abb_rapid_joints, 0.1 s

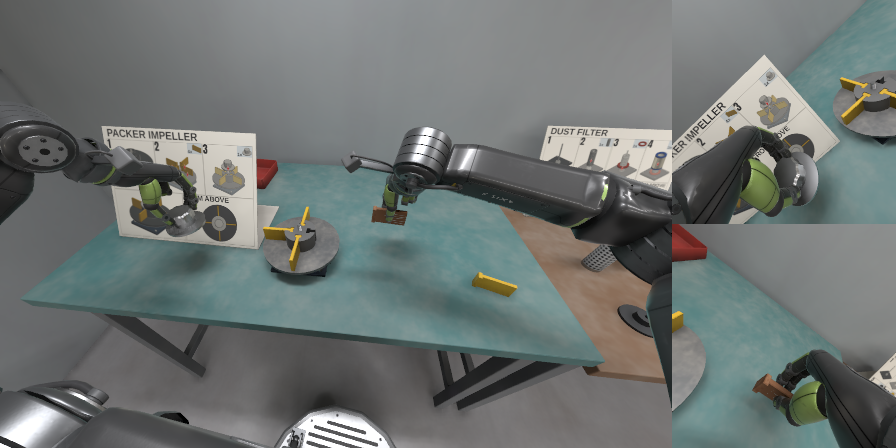R joints 97 22 -86 101 -118 88 -103, 520 -20 137, 0 0 -100, 100 1 0, 1, tips 16 39 124, 25 55 125, 7 55 125, -10 42 56, -22 41 51. L joints -15 82 43 119 82 -84 23, 391 420 174, -1 0 -100, -100 3 1, 39, tips 16 -19 124, 25 -72 125, 6 -74 126, -10 -43 56, -22 -42 51. Torso joints 355. Base. Head 12 43. Camera 104 20 479, 71 15 -68, 21 -98 0
T_ROB_R: MoveAbsJ [97.1,22.1,-85.6,100.6,-118.4,87.6,-102.5], vmax, fine, tool0;
T_ROB_R: g_MoveTo 1.4;
T_ROB_R: Set_thumb [15.8,39.0,123.7];
T_ROB_R: Set_index [25.1,55.4,124.8];
T_ROB_R: Set_middle [7.2,55.4,125.4];
T_ROB_R: Set_ring [-10.4,42.1,56.1];
T_ROB_R: Set_little [-21.9,41.1,51.1];
T_ROB_L: MoveAbsJ [-14.5,82.5,42.6,119.1,82.2,-84.2,22.5], vmax, fine, tool0;
T_ROB_L: g_MoveTo 38.8;
T_ROB_L: Set_thumb [15.7,-19.5,124.4];
T_ROB_L: Set_index [24.9,-72.3,125.3];
T_ROB_L: Set_middle [6.4,-74.3,125.7];
T_ROB_L: Set_ring [-9.9,-43.1,56.1];
T_ROB_L: Set_little [-21.9,-41.6,50.5];
Set_torso [355.2];
Set_base [0.0,0.0,0.0];
Set_head [12.1,42.9];

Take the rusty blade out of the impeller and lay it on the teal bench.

T_ROB_R: MoveAbsJ [94.6,29.6,-87.1,102.2,-120.7,84.3,-104.7], vmax, fine, tool0;
T_ROB_R: g_MoveTo 0.0;
T_ROB_R: Set_thumb [21.2,76.3,101.3];
T_ROB_R: Set_index [19.3,36.2,115.1];
T_ROB_R: Set_middle [4.4,34.3,111.9];
T_ROB_R: Set_ring [-10.6,42.3,56.0];
T_ROB_R: Set_little [-21.2,40.4,51.7];
T_ROB_L: MoveAbsJ [-14.4,82.6,42.8,119.0,82.4,-84.3,22.5], vmax, fine, tool0;
T_ROB_L: g_MoveTo 24.0;
T_ROB_L: Set_thumb [18.8,-62.5,107.6];
T_ROB_L: Set_index [21.5,-50.2,118.5];
T_ROB_L: Set_middle [5.7,-52.0,117.5];
T_ROB_L: Set_ring [-10.1,-42.5,55.7];
T_ROB_L: Set_little [-21.6,-41.6,50.4];
Set_base [-0.2,0.0,0.0];
